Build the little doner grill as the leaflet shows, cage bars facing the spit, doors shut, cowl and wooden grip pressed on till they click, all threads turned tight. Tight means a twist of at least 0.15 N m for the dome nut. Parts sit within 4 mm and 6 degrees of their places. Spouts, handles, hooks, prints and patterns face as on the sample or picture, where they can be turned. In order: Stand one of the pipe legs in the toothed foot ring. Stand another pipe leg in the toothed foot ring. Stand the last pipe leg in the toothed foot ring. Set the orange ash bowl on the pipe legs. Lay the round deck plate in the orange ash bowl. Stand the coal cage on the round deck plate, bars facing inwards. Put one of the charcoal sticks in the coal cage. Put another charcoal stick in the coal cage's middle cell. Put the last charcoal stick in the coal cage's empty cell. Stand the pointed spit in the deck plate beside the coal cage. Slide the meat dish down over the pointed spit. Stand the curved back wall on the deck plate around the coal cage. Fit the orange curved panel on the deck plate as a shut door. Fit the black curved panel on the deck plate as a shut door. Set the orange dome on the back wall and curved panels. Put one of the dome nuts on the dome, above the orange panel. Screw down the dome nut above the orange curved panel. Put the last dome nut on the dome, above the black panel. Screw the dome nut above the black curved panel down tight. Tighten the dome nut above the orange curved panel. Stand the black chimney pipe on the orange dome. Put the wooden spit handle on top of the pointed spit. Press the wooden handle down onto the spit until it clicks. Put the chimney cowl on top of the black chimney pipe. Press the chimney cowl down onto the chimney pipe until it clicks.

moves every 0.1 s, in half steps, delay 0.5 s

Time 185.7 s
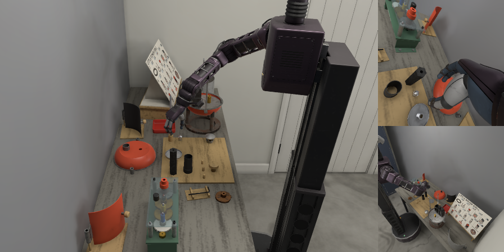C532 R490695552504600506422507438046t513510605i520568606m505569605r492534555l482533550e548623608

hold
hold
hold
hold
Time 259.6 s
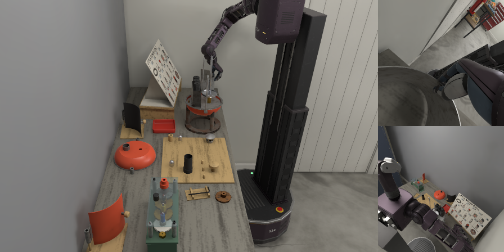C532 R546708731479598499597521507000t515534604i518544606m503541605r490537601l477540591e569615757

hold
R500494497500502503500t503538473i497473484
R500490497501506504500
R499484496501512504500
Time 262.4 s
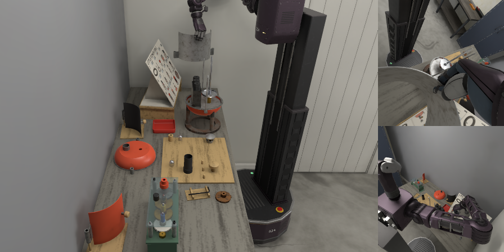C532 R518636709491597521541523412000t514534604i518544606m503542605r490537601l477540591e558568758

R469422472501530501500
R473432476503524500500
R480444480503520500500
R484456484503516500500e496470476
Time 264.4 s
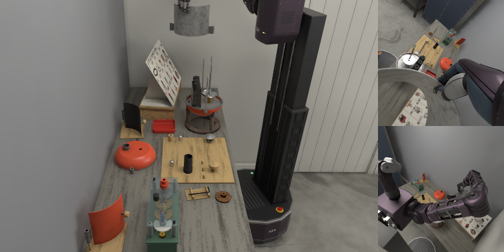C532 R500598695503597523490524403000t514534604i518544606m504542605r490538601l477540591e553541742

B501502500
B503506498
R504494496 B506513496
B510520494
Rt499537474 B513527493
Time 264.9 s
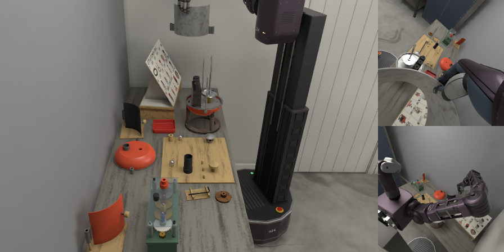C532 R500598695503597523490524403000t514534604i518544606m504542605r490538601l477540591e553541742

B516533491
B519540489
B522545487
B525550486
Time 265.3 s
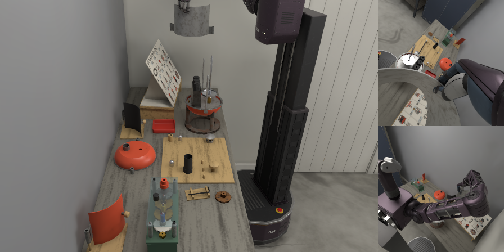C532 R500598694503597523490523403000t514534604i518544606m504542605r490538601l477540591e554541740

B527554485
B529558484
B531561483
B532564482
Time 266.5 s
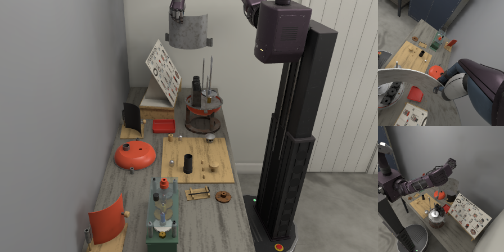C532 R492598639506597523478524405000t514534604i518544606m504542605r490538601l477540591e551541679

B526553485
B523548486
R506494503501500499500 B521544488
B519538490
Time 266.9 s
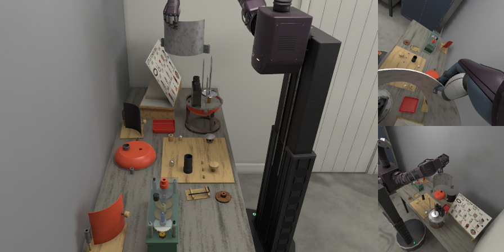C532 R487598615507597522473524407000t514534604i518544606m504542605r490538601l477540591e548541652

B516532491
B513526492
B509519495
Rt499537474i497473483r500499500 B506512497
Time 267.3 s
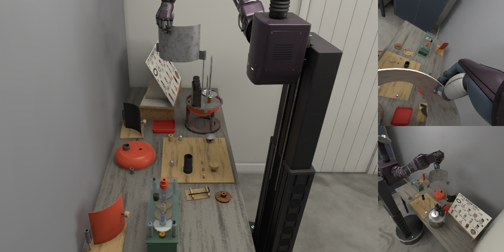C532 R481598596508597522469524408000t514534604i518544606m504542606r490538601l477540591e544541631

hold
hold
hold
hold
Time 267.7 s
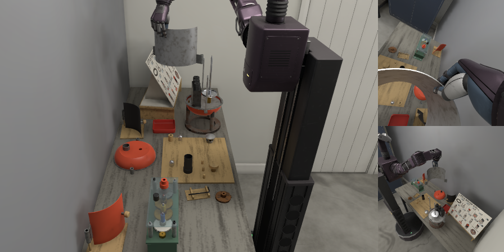C532 R477598584509597522467524409000t514534604i518544606m504542606r490538601l477540591e541541617

hold
hold
R506496503503504497500
R510500518503508497500
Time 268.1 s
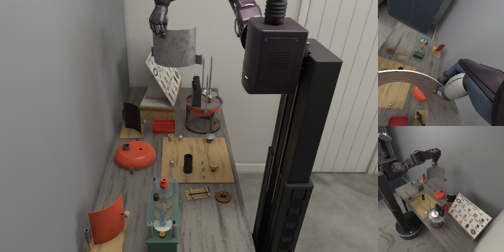C532 R477598582509597522466524409000t513533604i518543606m504542605r490539602l477540591e541541614

R514504534503512500500i497474484r501497499
R517504542503518500500
R520506551501522499500
R523508559501526499500e542524525
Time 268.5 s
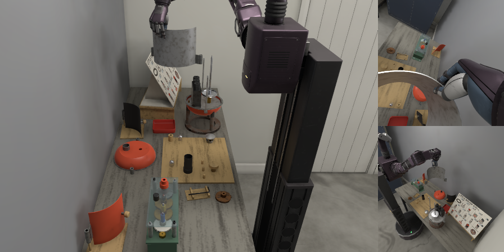C532 R477598582509597522466524409000t513533604i518543605m504542605r490539602l477540591e540541614

R526510571501530501500e550526524
R527512578501534501500e552524521
R531514582501536499500e551520517
R531514582501538499500e547512510
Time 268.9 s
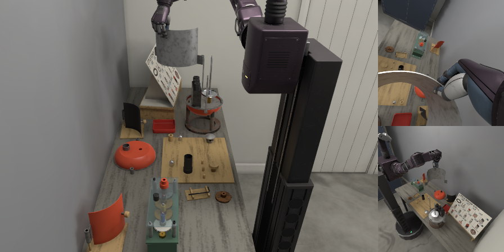C532 R479599588512597521459524412000t513533604i518543605m504542605r490538602l477540591e544543617

R533516581501538499500e544504504
R531516579504538499500e538498498
R534518579504536496500e531494497
R536520583504538496500e525496497
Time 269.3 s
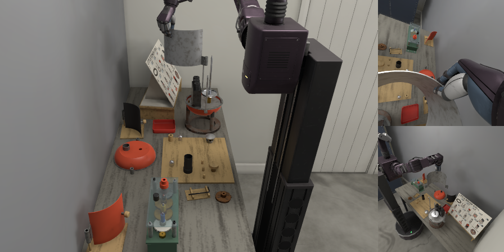C532 R483602603514597517441523422000t513533604i518543605m504542605r490538602l477540591e554549622

R534520585503536497500e520500500
R533520583503534497500e513504501
R530518575504530496500e504504501
R526516562503526494500e499508504
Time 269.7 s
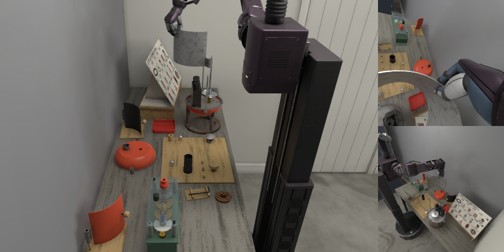C532 R489607620518598512423522440000t513533604i518543605m504542605r490538602l477540591e563551624

R518512547501522496500e496508504
R513510530501516496500e493508504
R507508516501512496500e493504501
R504506507503508497500e493502501
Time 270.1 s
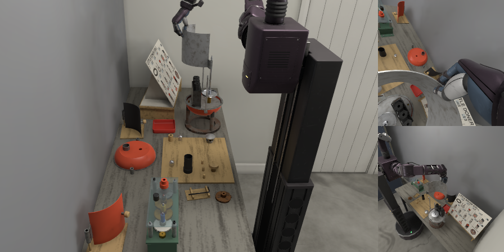C532 R496612637522597508411523461000t513533604i518543605m504542605r490538602l477540591e568552624

Re496502501
R501496496500502497500
hold
Rr500496498
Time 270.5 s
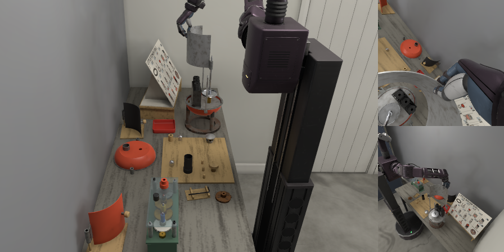C532 R500616648525597504406525476000t513533604i518543605m504542605r490538602l477540591e568553624

hold
hold
hold
hold
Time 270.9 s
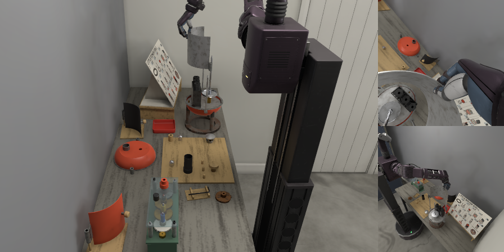C532 R501618650525597504405526480000t513533604i518543605m504542605r490538602l477540591e568553625

R499494496
hold
R500494494
hold
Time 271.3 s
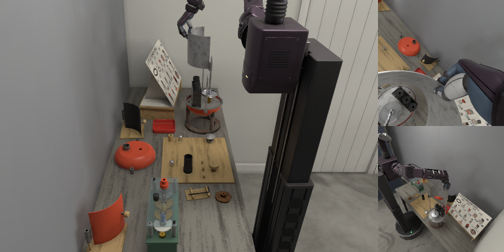C532 R501618650526597503406526480000t513533604i518543605m504542605r489538602l477540591e568553625

hold
hold
R499496496501502499500
R500498497
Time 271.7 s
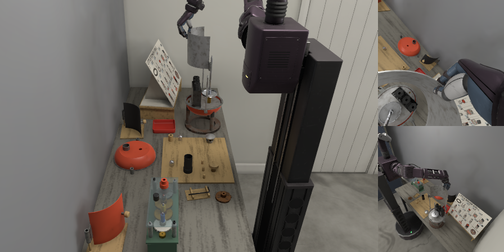C532 R501618650526597503406526480000t513533604i518543605m504542605r489538602l477540591e568553625

R500500497501504499500
R501502496501504499500
R501502496504504499500
R501500496504504499500
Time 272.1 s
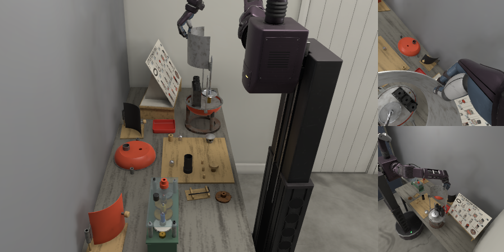C532 R501618649526597503405526480000t513533604i518543605m504542605r489538602l477540591e568553625

R500500497503504500500
R499500496501504499500
Rt500537475i497474485r502496498
hold
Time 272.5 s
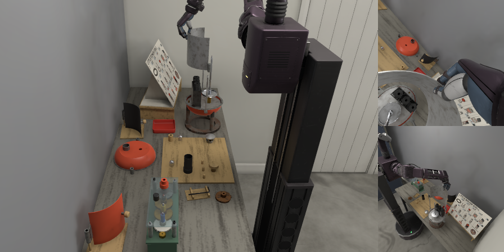C532 R501619650525597503405526483000t513533604i518543605m504542605r489538602l477540591e568553625

R501494496
hold
hold
hold
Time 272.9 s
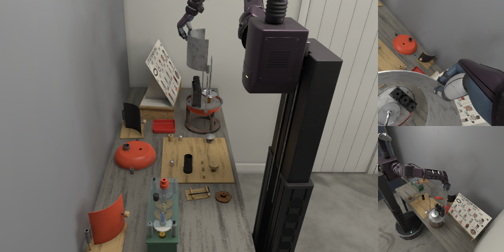C532 R500620650525597505404525486000t513533604i518543605m504542605r489538602l477540591e568553624

R501496496501500499500
R501500496
R501504496
R500506494501498499500e493502501
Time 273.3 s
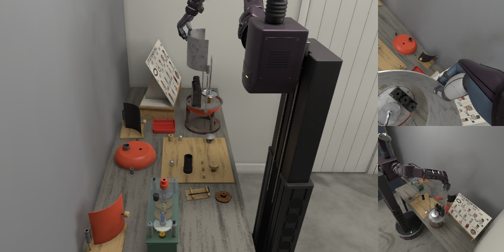C532 R500620650525597505404525486000t513533604i518543606m504542605r490538602l477540591e568552624

R499506496e493502501
R501506496e496504501
R500506497e494506503
R499504496e494506503
R497504494e494506503
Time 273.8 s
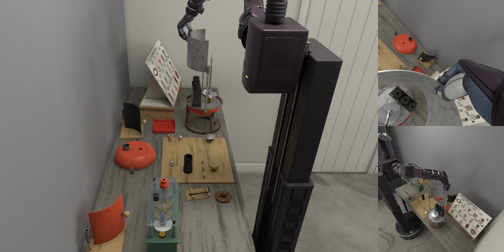C532 R501621650525597505404525486000t513533604i518543606m504542605r490538602l477540591e568553624

R499504496e494506503
R499504496e494508503
R501504496e496506501
R501504496e499506501
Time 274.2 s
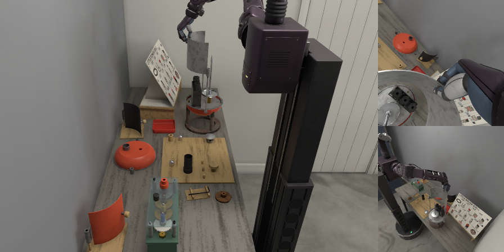C532 R501624650524597506404525485000t513533604i518543606m504542605r490538602l477540591e568553625

R504504496e499504501
R504502496e499504501
Re499502501
hold
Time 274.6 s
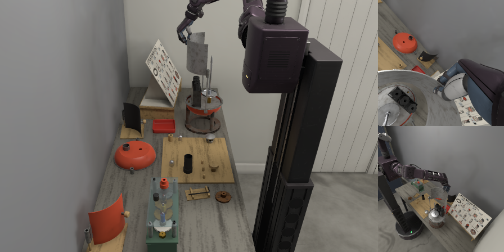C532 R500626650525597506404525485000t513533604i518543606m504542605r490538602l477540591e567554625

hold
hold
R499506496
R499518496500500497500
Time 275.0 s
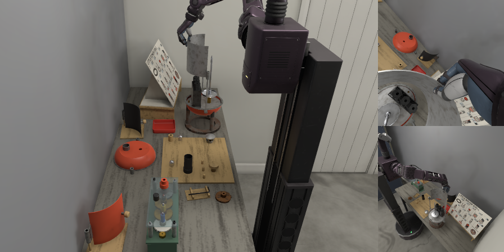C532 R501628650524597506404525485000t513533604i518543606m504542606r490538602l477540591e567555625

R501526496
R501528496500500497500
R501532496
R500538494
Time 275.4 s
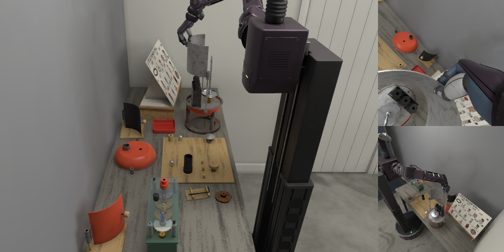C532 R501628650524597506404525485000t513533604i518543606m504542605r490538602l477540591e567555625

R501542496
R501542496
R501544496
R500544494
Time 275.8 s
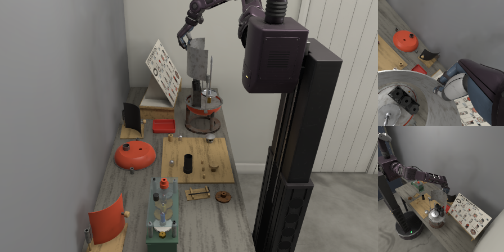C532 R501633650525597505404525485000t513533604i518543606m504542605r490538602l477540591e566557626

R501544496
R501544496
R501544496
R501542496
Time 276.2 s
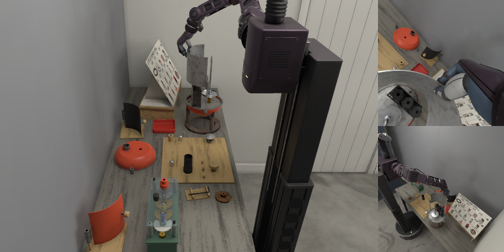C532 R501643650525597505404526485000t513533604i518543606m504542605r490538602l477540591e564562628

R501544496t501537475r501495497
R501544496
R501544496
R501540496
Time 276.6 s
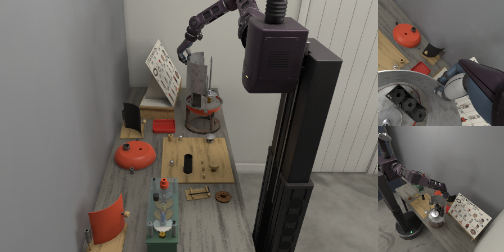C532 R501653650525597505404526485000t513533604i518543606m504542605r490538602l477540591e562568629

R500530497
R500522497
R499516496
R500512494
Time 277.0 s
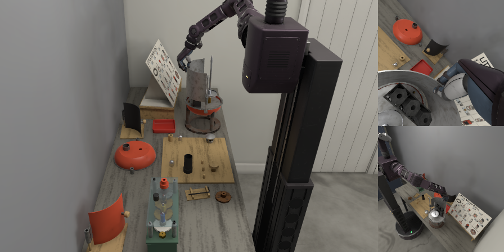C532 R501663650525597505404526485000t513533604i518543606m504542605r490537602l477540591e559574630

hold
R501500496
hold
hold
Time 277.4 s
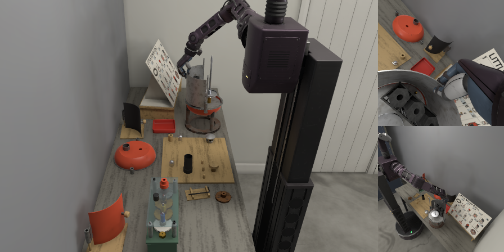C532 R500671650525597505404526485000t513533604i518543606m504542605r490537602l477540591e557579631

R499496496
hold
hold
R500496497
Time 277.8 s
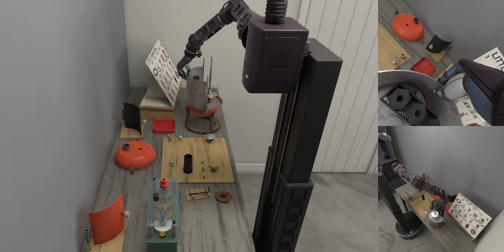C532 R500673650525597505404525485000t513533604i518543606m504542605r490537601l477540591e556581631

R499494496
hold
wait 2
Rt501536477i497476486m500489493r501497498
R503500497500500500500t499519492i499488495m500494497r500498499
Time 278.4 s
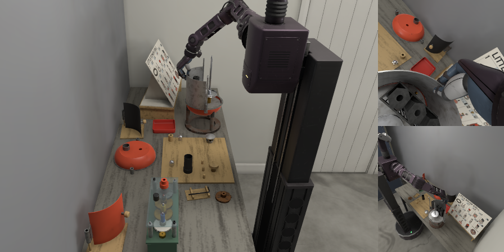C532 R500673650525597505405526485000t513533604i518543606m504542605r490537601l477540591e556581631

R503502497t499500500i500501500m499500500r499500500
Rt499498500i499503500m500503500r500502500l500503500
Rt500497499i498504500m500505500r500505500l499505500
R501500499t500490499i500513499m500515500r500516500l499513501
Rt500489500i500512499m500512500r500516501l500514501
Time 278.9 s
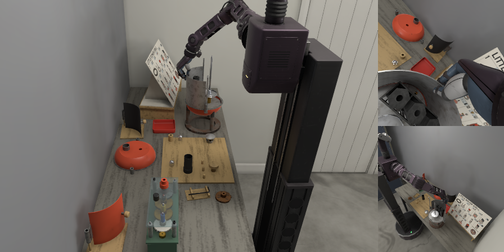C532 R500673650525597505404526485000t514533604i518543606m505542605r491538601l477540591e556581631

Rt499495501i500508500m500507500
Ri500502500r500505500l501506500
hold
Ri500499500
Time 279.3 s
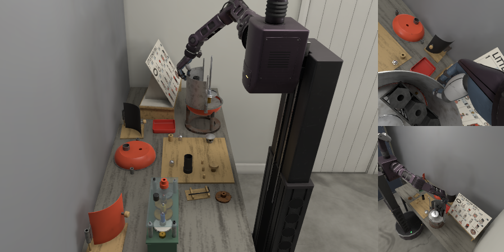C532 R500673649525597505404525485004t514529604i518547606m504546605r490541601l477544591e556581631

Rt500501500
hold
hold
R497498497
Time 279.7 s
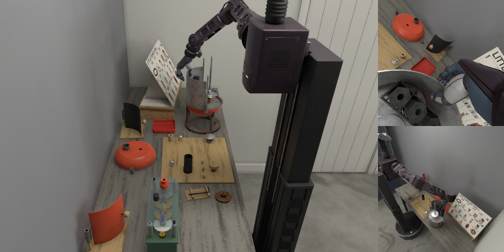C532 R501673650525597505405526485021t513522605i518556605m504556605r490556602l477557592e556581631

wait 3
R500490497t500499500i500501500m499501500r500501500l500501500
R500480497
R501464496m500501500
R500452494501500501500
R500446494500498503500
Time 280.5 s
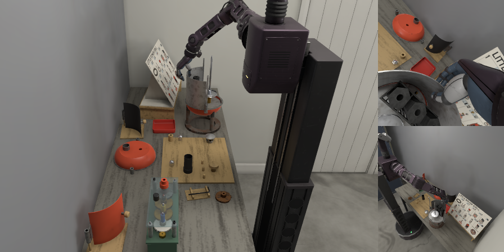C532 R500673650525597505405526485020t513523605i518556605m504555605r490556602l477558592e556581631

R500448492501492504500
R500462492500484508500
R499476490501474513500
R494484489501468516500
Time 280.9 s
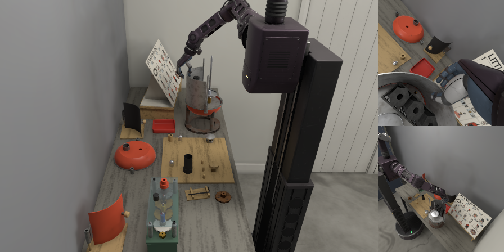C532 R500668650525597505405526485022t513522605i518557605m503556605r490557602l477558592e557578631

R490488482500466517500
R487490473499466516500
R484492468497466517500
R479494462497466517500
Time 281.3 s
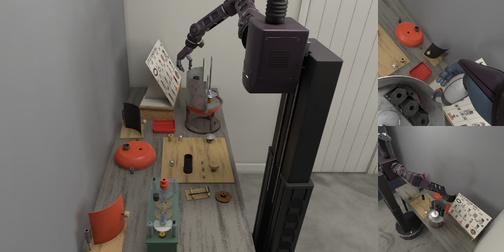C532 R500659649520598508405521478022t513522605i518557605m504557605r490557602l477558592e561572630

R472498455496466518500
R466502446496466516500
R462506439494466517500
R453510428493466516500
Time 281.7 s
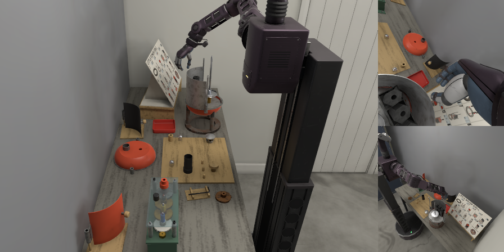C532 R498657645507599511411511456022t513522605i518557605m504557605r490557602l477558592e564573630

R447514422493468516500
R442516414492468514500
R443518412492470514500
R446518418492474511500
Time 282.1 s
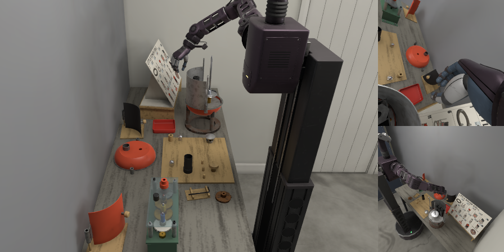C532 R492657636492599508424499436022t513522605i518557605m504557605r490557602l477558592e564576631

R453516428493478510500
R463510446494484508500
R476508462496488504500
R489504480497494503500
